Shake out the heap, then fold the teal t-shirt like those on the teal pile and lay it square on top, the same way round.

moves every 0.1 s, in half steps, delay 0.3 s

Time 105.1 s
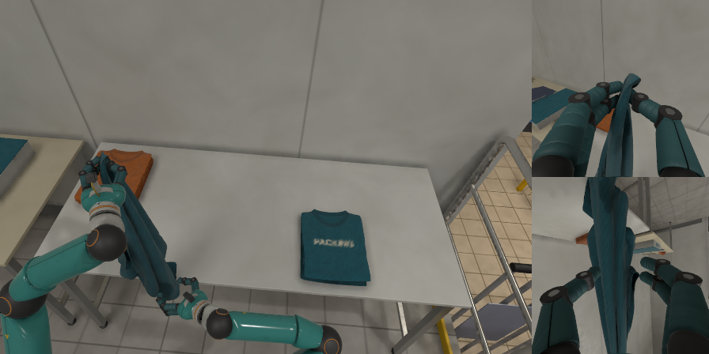C548 R435754362431542558435500424055t500464645i512536646m488536646e546752324 L402652394463504593593500537000t500513645i512496646m488497648e366696331

hold
hold
hold
hold
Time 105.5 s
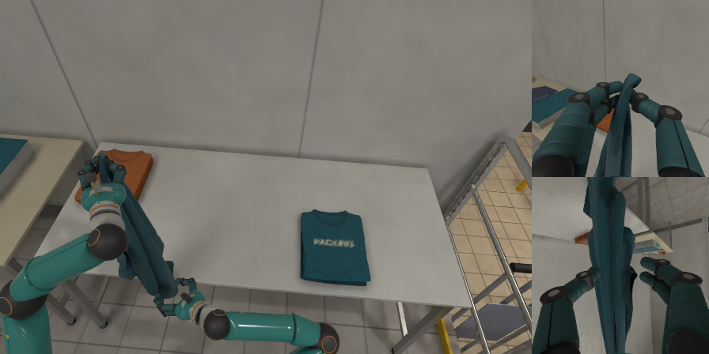C548 R434754361431542558435500424055t500464645i512536646m488536646e546752324 L402652394463503593593500537000t500513645i512496646m488497648e366696331

hold
hold
hold
hold
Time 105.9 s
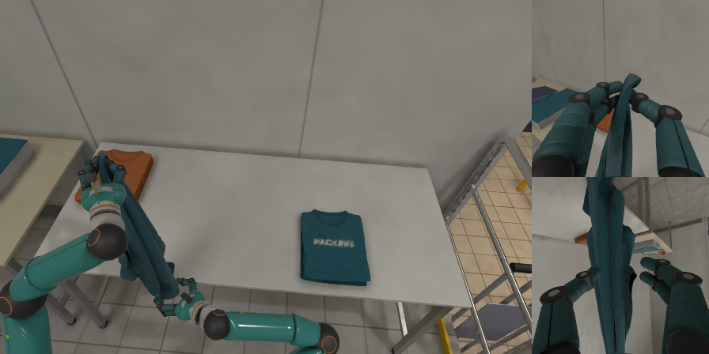C548 R434754361431542558436500424055t500464645i512536646m488536646e546752324 L402652394463503593593500537000t500513645i512496646m488497648e366696331

hold
hold
hold
hold
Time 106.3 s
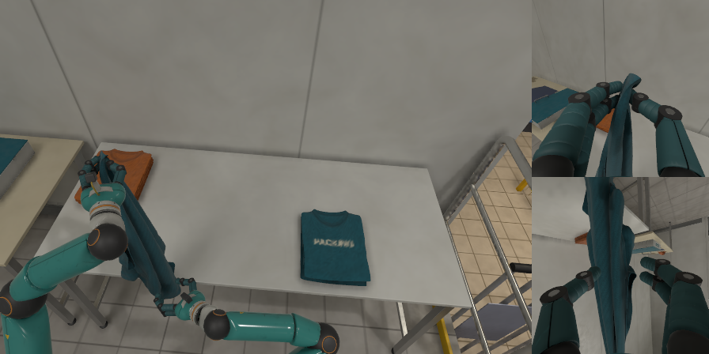C548 R434754361431542558436500424055t500464645i512536646m488536646e546752324 L402652394463503593593500537000t500513645i512496646m488497648e366696331

hold
hold
hold
hold
hold
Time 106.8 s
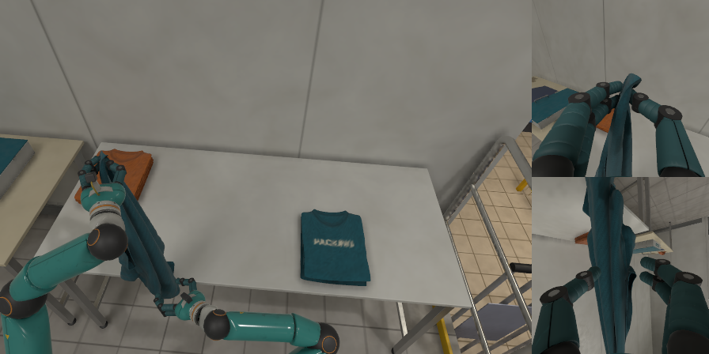C548 R434754361431542558435500424055t500464645i512536646m488536646e546752324 L402652394463503593593500537000t500513645i512496646m488497648e366696331

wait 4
R490496503500502500500t500505500i500495500m500495500
R479490505500504500500
R466484505500508500500t500505500i500495500m500495500
R458480507501512498500t500505500i500495500m500495500
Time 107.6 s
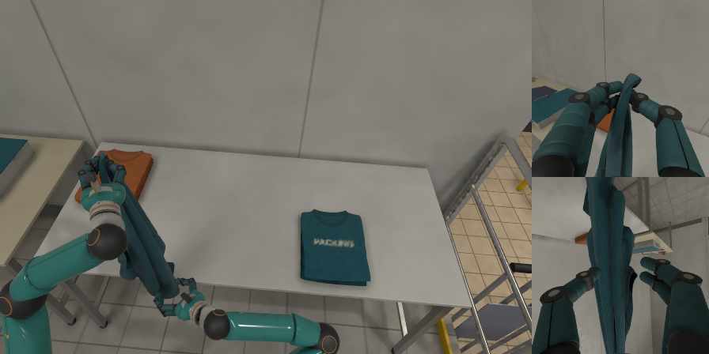C548 R434754362431542559435500424053t500464646i512535646m488535646e545751325 L402652394463503593593500537000t500513645i512496646m488497648e366696331

R455480507501512498500t500503500i500498500m500498500
R456480505500512500500t500513497i500491498m500491498
R456480505500512500500t500504499i500497500m500497500
R456480505500512500500t500512497i500490498m500490498
